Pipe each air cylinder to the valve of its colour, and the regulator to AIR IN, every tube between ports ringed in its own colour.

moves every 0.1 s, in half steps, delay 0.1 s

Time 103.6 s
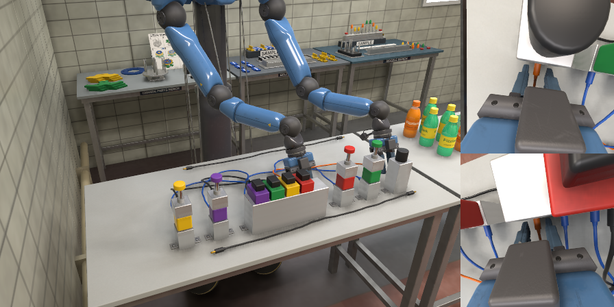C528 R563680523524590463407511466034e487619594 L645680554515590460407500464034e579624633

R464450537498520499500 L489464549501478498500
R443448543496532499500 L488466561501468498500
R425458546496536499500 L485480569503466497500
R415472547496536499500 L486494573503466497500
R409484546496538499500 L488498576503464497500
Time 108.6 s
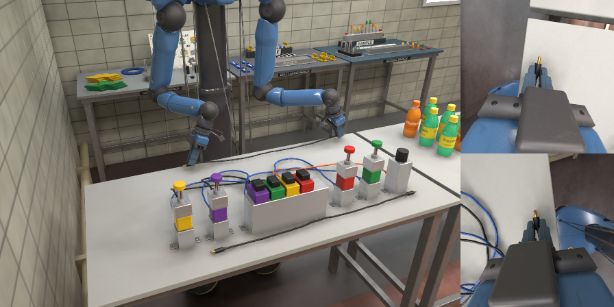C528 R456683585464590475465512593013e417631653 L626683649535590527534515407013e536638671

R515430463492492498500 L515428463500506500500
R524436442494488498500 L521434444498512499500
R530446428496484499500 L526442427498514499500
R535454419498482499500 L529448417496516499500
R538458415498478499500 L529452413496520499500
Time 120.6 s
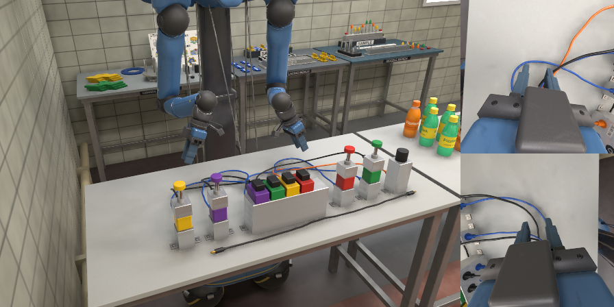C528 R457664551464590475463511592034e431634627 L572675594542590509541490409034e551634667

R501468490490500497500 L507462490492500493500
R500456479486500498500 L514438479484500491500
R501448467482500497500 L525420466479498487500
R505448456480502496500 L531416453477498485500
R508452446480502496500 L535422444477500485500
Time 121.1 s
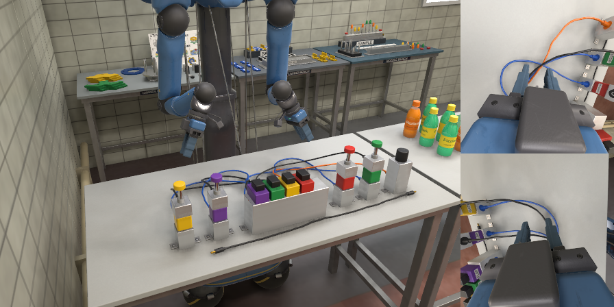C528 R457652544467587463464524590034e434635624 L577657586551586495539472413034e551636663

R512456437480500496500 L540428435481500486500
R515460434483500495500 L541434431483498489500
R520462431483500495500 L542444427486498490500
R523466428484502497500 L544454421490498491500
R526472426488502499500 L545464417493500494500
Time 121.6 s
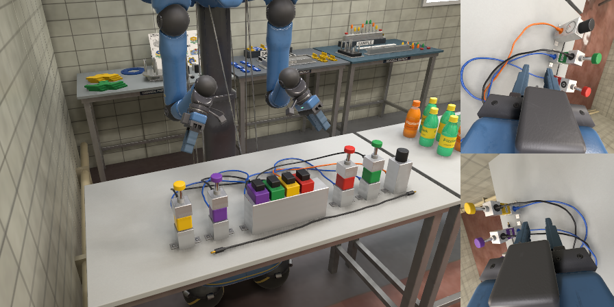C528 R462642525470581449466540585034e444638611 L588640566559579483537455419034e550638642

R527476422490500499500 L546472416495500496500
R528480421492500500500 L546478416498500499500
R528484421 L545482417504500501500
R525486422502500501500 L545488417509500505500
R521488421506500502500 L545492417512502508500
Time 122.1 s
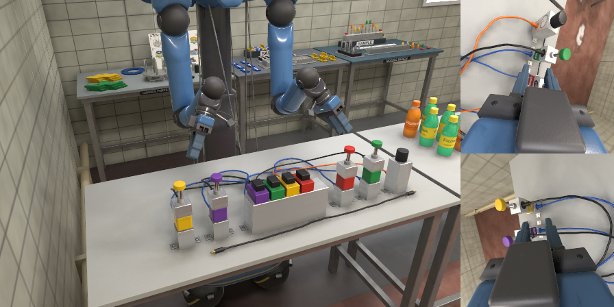C528 R469636503469578446467544583034e455637591 L601635543559579485537457418034e555634615

R522490419510498503500 L541496416516502509500
R520492418513498504500 L539500416520500510500
R521496416517498505500 L536506415523500513500
R521498416521498506500 L531512415525502516500
R521500423525500507500 L525514422525502516500
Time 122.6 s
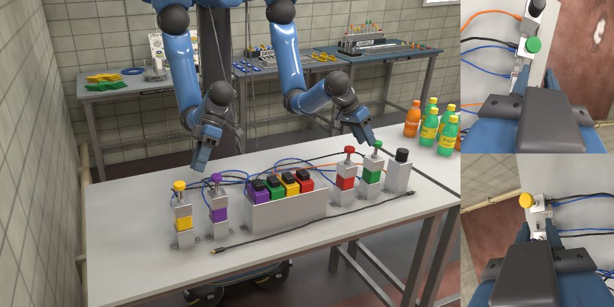C528 R474635480466584458464530588034e466628566 L612636519550587502541479411034e564619587

R522502427525498507500 L517514430525502516500
R529508436527498506500 L502516442523500515500
R540514443531500507500 L486516456519500512500
R549524460531500509500 L466518480519502512500
R554536480531498509500 L450524506519500512500
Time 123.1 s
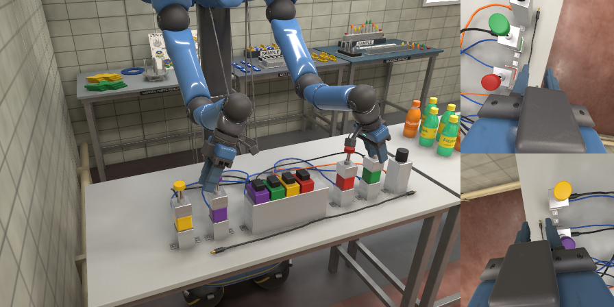C528 R484638463459590483463501593034e476608543 L611640505538590522541504409034e568600569

R543542496526498505500 L454528516517500511500
R522538504514500502500 L476530512512500508500
R508528507506500502500 L489524507
R501512504 L495512503501500502500
hold
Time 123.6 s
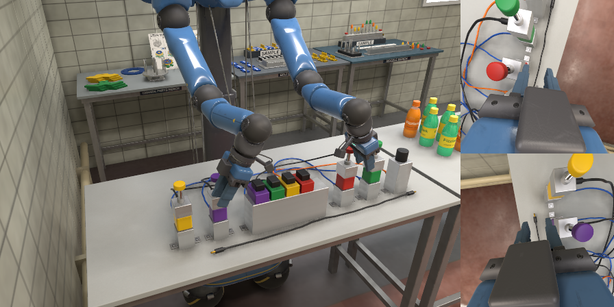C528 R490647462456590495462487592034e481600537 L604647508533589531541516410034e567598567

R498500499501500498500
R500500500
hold
R499504502 L499502502
R499514502e500514500 L499512502e499516502
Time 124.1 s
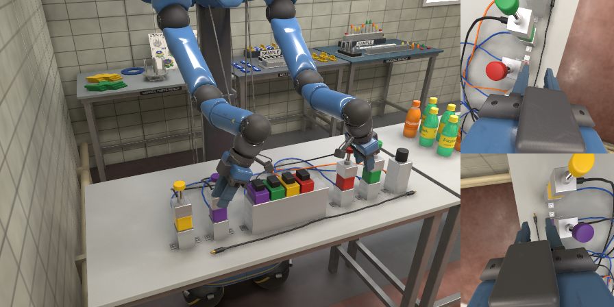C528 R490647462457590495462487592034e481600537 L605647507533589531541516410034e567598567

R500526500e500528500 L500526500e500530500
R500538500e500540500 L500540500e500540500
R500548500e500542500 L500548500e500542500
R500552500e500542500 L500552500e499542502
R500544500e500540500 L500544500e500542500
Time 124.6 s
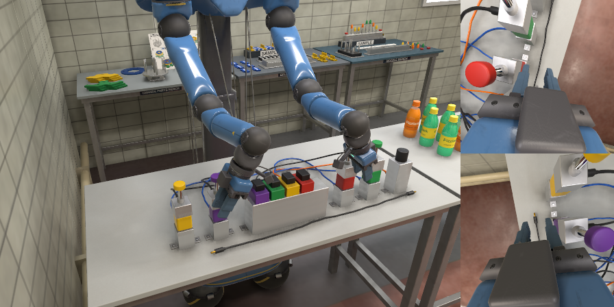C528 R490659462457590495462487592034e481610537 L605659507533589531541516410034e567608567

R500540500e500542500 L500540500e500542500
R499538502e500542500 L500538500e500542500
R499540502e500542500 L499540502e500542500
R500538500e500540500 L500538500e499542502
R500540500e500542500 L500538500e500542500
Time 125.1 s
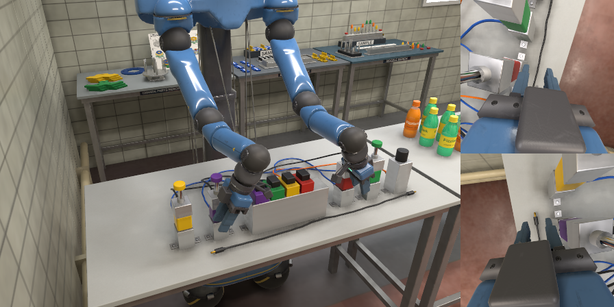C528 R490670462457590495462487592034e481622537 L604670508533589531541516410034e567620567

R500542500e500542500 L500540500e500542500
R500538500e500542500 L499538502e500542500
R500526500e500540500 L499528502e500542500
R499512502 L500512500
R499502502 L500502500
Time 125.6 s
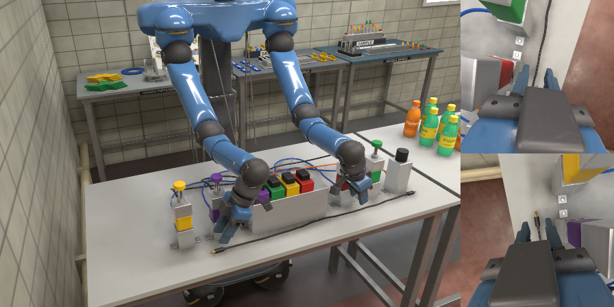C528 R490679462457590495462487592034e481632537 L605679507533589531541516410034e567630567

hold
hold
hold
R499522502500500500494
R499540504499500502492
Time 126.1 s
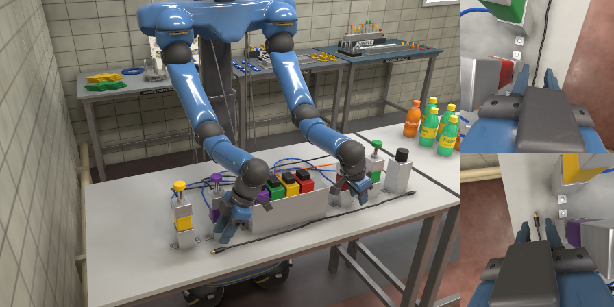C528 R490680462457590495462487592034e480632537 L605678507533589531541516410034e567629567

R499542504
R501536502
R502530501
R500526500
R500516500
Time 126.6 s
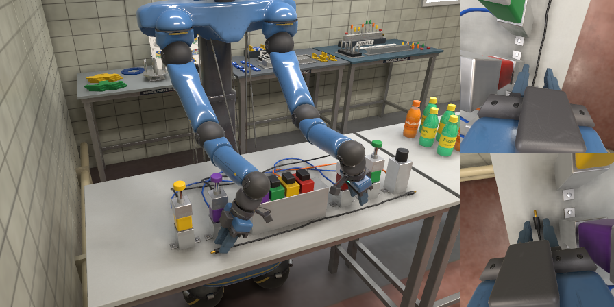C528 R490690463456590495463487592026e481632537 L605678507533589531541516410034e567629567

hold
hold
R500500500501500498475
hold
R500500500500500500500
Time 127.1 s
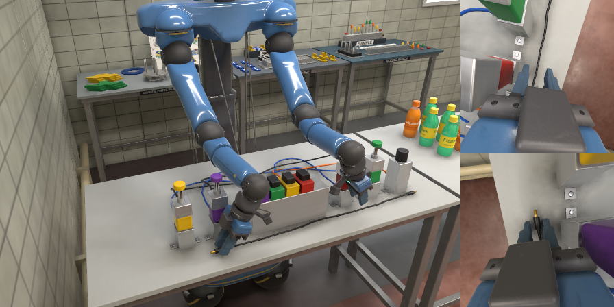C528 R490691463456590495462487592025e481632537 L605678507533589531541516410034e567629567

hold
hold
hold
hold
hold
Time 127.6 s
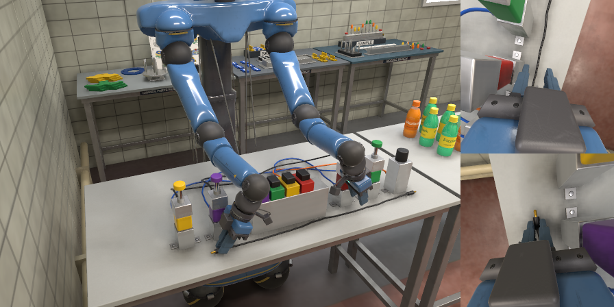C528 R490691463456590495462487592013e481632537 L605678507533589531541516410034e567629567

R500484500498500499500
R501468496496500499500
R500452492494500498500
R500436487492498498500
R499426483491498495500
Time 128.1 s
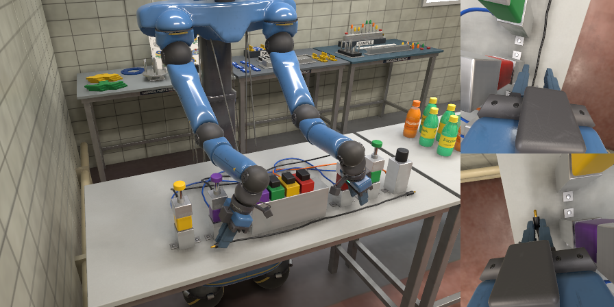C528 R490681461458590491462492592013e480633538 L605678507533589531541516410034e567629567

R496424478489498495500
R482430468487498496500
R467442463487498496500
R447460459489498495500
R433480459491498495500
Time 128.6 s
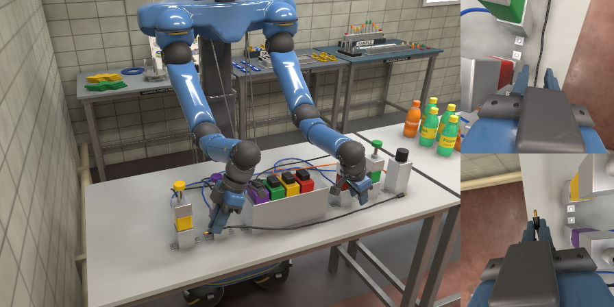C528 R483664452463590480460504591013e476632535 L605679507532589531541516410034e567629567

R428494462491498495500
R429500464492498498500
R431502467494500498500
R432502469496500499500
R433502474
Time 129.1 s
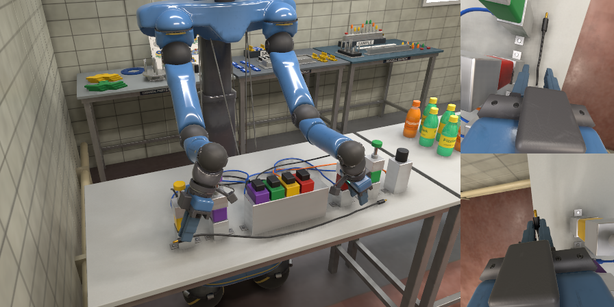C528 R463663442465590474459510591013e466632532 L605678507533589531541516410034e567629567

R434504476498500499500
R434506476
R436506477498500499500
R447502480
R461500484498500499500
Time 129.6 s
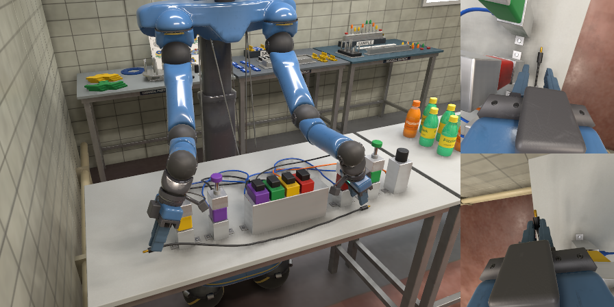C528 R446665436466590473459511591013e457630529 L604678507533589531541516410034e567629567

R479500492
hold
hold
hold
hold
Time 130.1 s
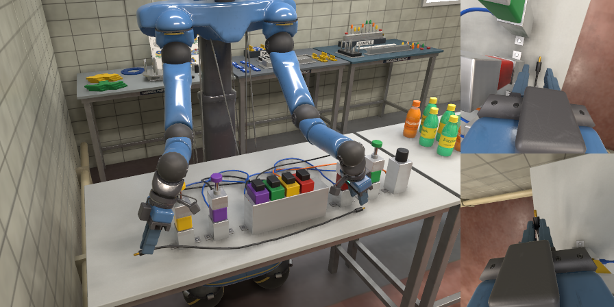C528 R443665435466590472459512590013e456629529 L605679507533589531541516410034e567629567

L501520502500500500494
L505538504500500500492
L505542504
L504534501498500499500
L500530500
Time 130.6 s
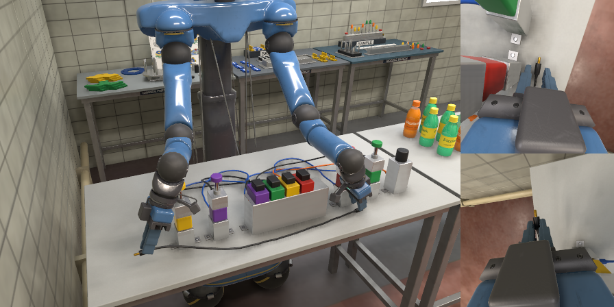C528 R443665435466590473459512590013e456629529 L605687508533589531541516410026e567630568

L500526500
L500514500
hold
hold
L499500502500500500474
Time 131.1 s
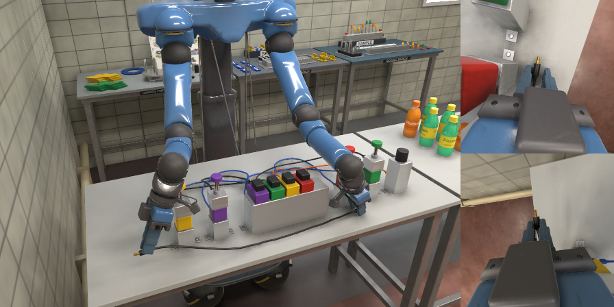C528 R443665435466590473459512590013e456629529 L605691508533590530541515410026e567630567

hold
hold
hold
hold
hold
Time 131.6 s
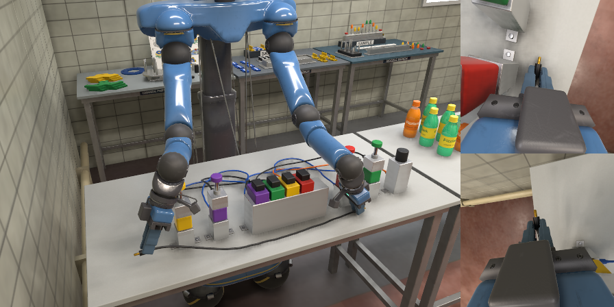C528 R443665435466590473459512590013e456629529 L605691508533589530541515410012e567630568

hold
hold
hold
hold
R499496502 L500496500
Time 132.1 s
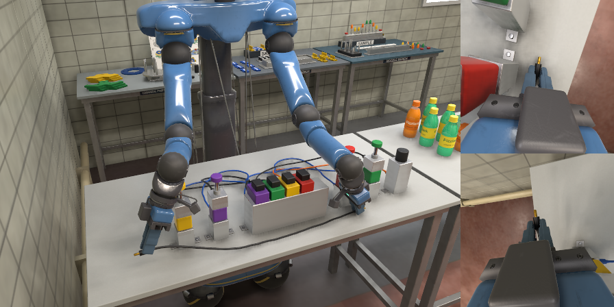C528 R443665435466590473459512590013e456629529 L605691508533589530541515410012e567630568

R499486502e500488500 L500486500e500488500
R500472500e500472500 L500470500e500472500
R500458500e501460498 L499458502e500462500
R499450502e501456498 L499450502e499460502
R499448502e501456498 L499448502e499460502
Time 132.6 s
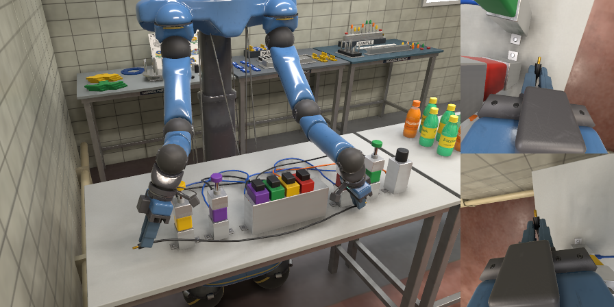C528 R443656435466590473459512590013e456622528 L605682508533590530541515410012e567623568

R499454502e500458500 L500454500e500460500
R500460500e500460500 L500460500e500460500
R500462500e500460500 L500462500e500460500
R500460500e500460500 L500462500e500460500
R499460502e500460500 L500460500e500460500
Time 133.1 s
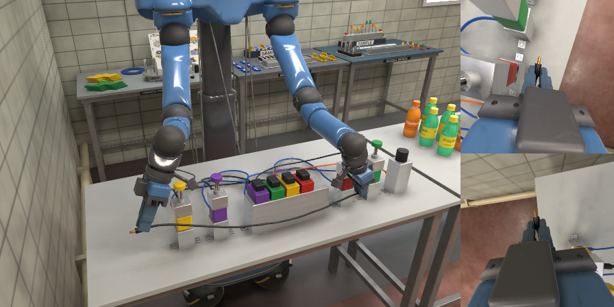C528 R443645435466590473459512590013e456610528 L605670508533589530541516410012e567611568

R499460502e500460500 L499460502e500460500
R499458502e500460500 L499458502e500460500
R500460500e500460500 L500460500e500460500
R500468500e499462502 L500468500e501460498
R500482500e499472502 L500482500e501468498
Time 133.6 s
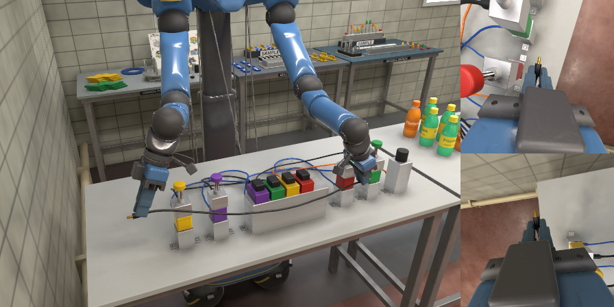C528 R443634435466590473459512590013e456599528 L605660508533589530541515410012e567600568

Le500486500
hold
R500498500
hold
hold
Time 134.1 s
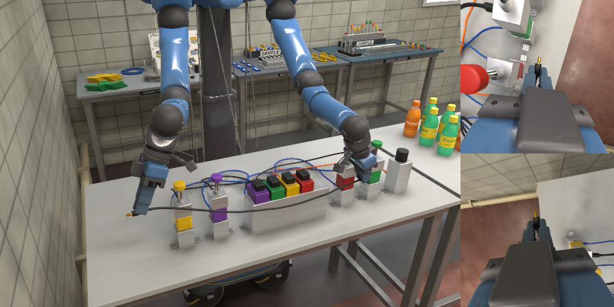C528 R443634435466590473459512590013e456598529 L605659508533589530541515410012e567598567

hold
L501494502
R499496502 L502478499492502498500
R499492502502500501500 L503458497485504494500
R499490502 L505436497478504489500
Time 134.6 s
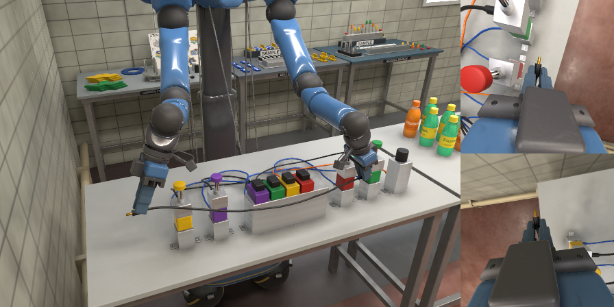C528 R443633435466590473459511590013e456598528 L606654507535590524540509409012e566603571

R498488501502502501500 L505418497472504488500
R498486501504502501500 L506412495470504487500
R498482501504502501500 L506412495470504487500
R496472505505504504500 L505412497469504487500
R490460512507508504500 L503416503469504487500
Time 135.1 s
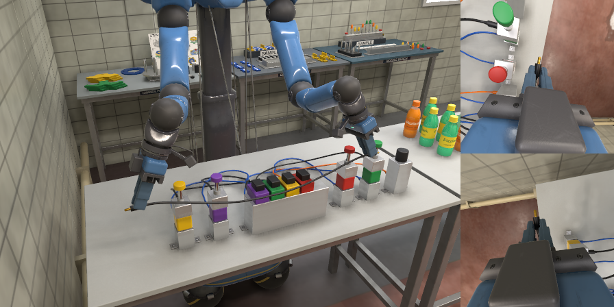C528 R442629435464590477461507592013e456594526 L607631506546589496535478409012e564613579

R481456536500508500500 L493436529472502488500
R471462562493506496500 L482458555474500490500
R466478580485502494500 L476476568479500492500
R464490585479502492500 L475488570485500494500
R465498590478502491500 L476496568487500494500
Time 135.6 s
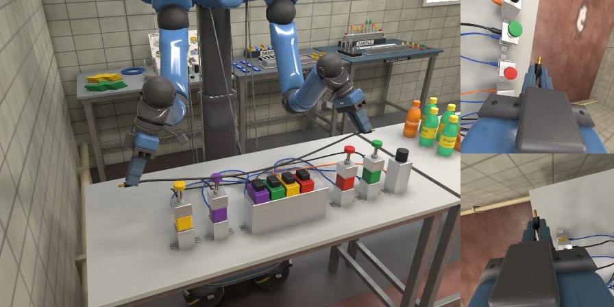C528 R435621451466589470465518592013e452610537 L603620520553581476531455416012e559624593

R465500592476500491500 L474500567485500494500
R465500592474500490500 L476500568485500494500
R465498592474500490500 L476498568487500494500
R470498581481498494500 L476498562492506498500
R479500565492496498500 L478500552502516501500
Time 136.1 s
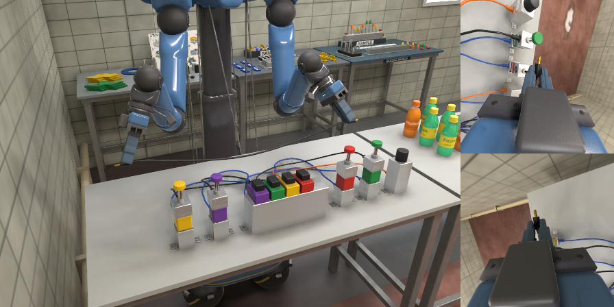C528 R426620476474582450467541585013e446628562 L596620538556575465526444422012e554634613

R504508551500490500500 L483508537508526502500
R533520543506482502500 L487516523512532503500
R563528540508474502500 L492522512512532503500
R584532539507468504500 L494526505510528501500
R593534538507466504500 L495526503510528501500
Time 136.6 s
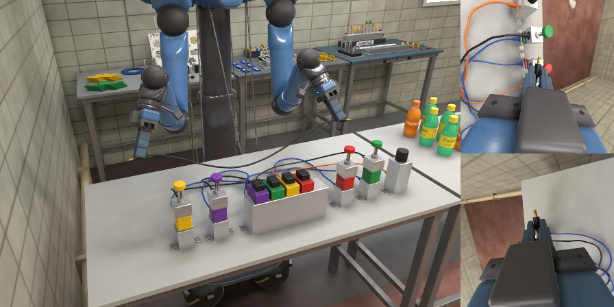C528 R438626488482584449450537578013e448634574 L592624544545579458504452413012e554637622

R594534536507466504500 L496526501510528501500
R594536536505466504500 L494526498511528499500
R596538537505466504500 L494526498509528498500
R596536537507466506500 L496526499509528498500
R594534536507468506500 L496526499509528498500
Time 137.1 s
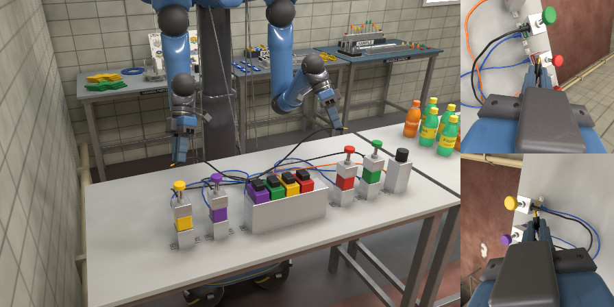C528 R465636498494586450425530560013e453637587 L591632544533583455480460411012e554637626

R594536536505468506500 L496526501509528498500
R594536536505466506500 L496526501509528497500
R594536536505466506500 L496526501509528497500
R594534536505466506500 L496526501509528497500
R594534536502466507500 L496526499510528495500
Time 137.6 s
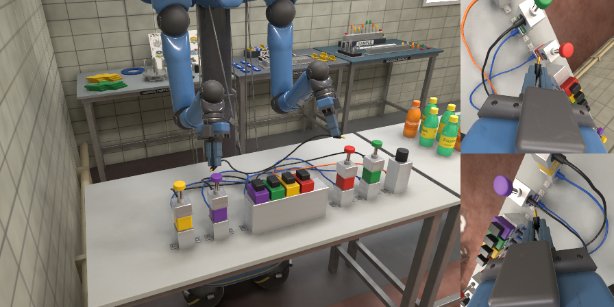C528 R491646508504588453409522534013e455638593 L590639544524586455455469416012e554638630

R594536536502466507500 L496526499508528494500
R594536536502466507500 L498526501507528496500
R594534536502466507500 L498524501508528494500
R594534536502466507500 L498524501506528493500
R594534536502466507500 L496526501506528493500
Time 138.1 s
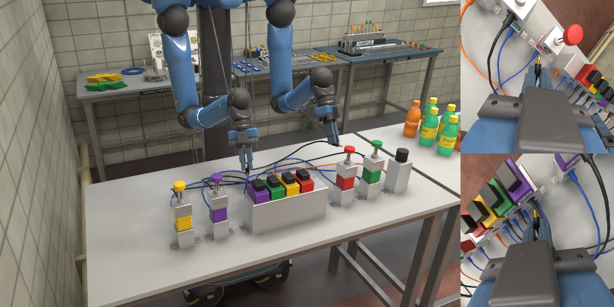C528 R517656518511590457401514503013e459637594 L589647544517588456432478430012e553638632

R594534536500466506500 L496526501509528492500
R592534535498466506500 L498526499507528492500
R585532531498470506500 L499524498504526493500
R577530523500474506500 L499522496504526493500
R560526509501478504500 L503520488505528491500
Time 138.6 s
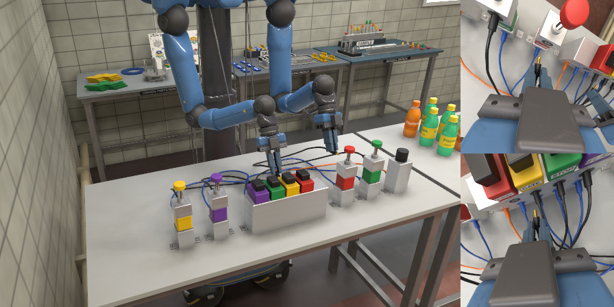C528 R541666527517590461404507474013e467636592 L588654544512590458414488450012e553638633

R542522493499482502500 L506520481505532489500
R525516486499490502500 L504516478504524493500
R511510484500496500500 L505510483501512496500
R503504488 L503504488
hold
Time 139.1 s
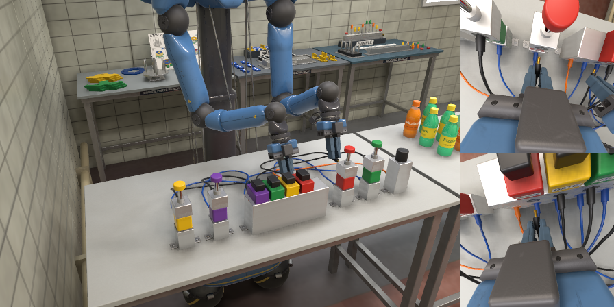C528 R548670524519591462406506465013e471634589 L590658539510590458406494466012e554638630

R500498500 L499498502
hold
hold
R502500492 L502500492
R505500485 L505500485
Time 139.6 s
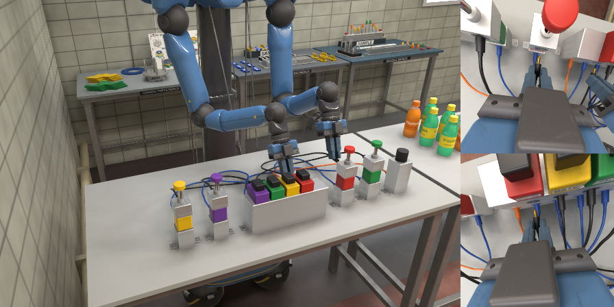C528 R548670523519591462406505465013e472634589 L590658539510590458406494466012e555638630

R507500483 L505500483
R506502485 L505500485
R506500485 L506500485
R504498487 L506500485
R502498492 L505498491
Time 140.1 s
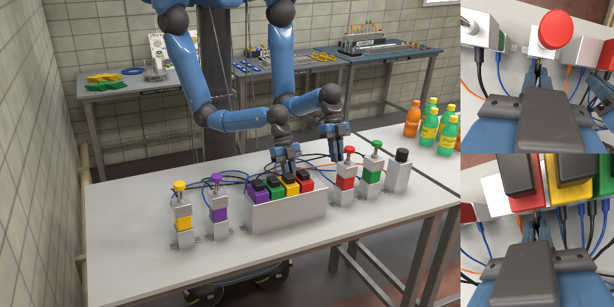C528 R550670519519591463406506465013e474633586 L591658534510590458406494466012e556637626

R502498494
R502498494498500499500
hold
hold
R503498490 L505498491
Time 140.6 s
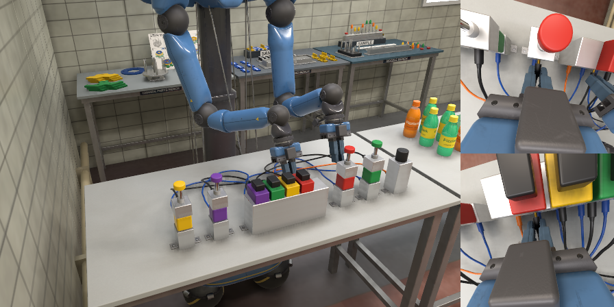C528 R550670519519591463407505465013e475633586 L591658534509591459406494466012e557637625

R507498483 L507498483
R508498479 L508498479
R509498476 L509498476
R511500470 L512500472
R512500468 L513500470
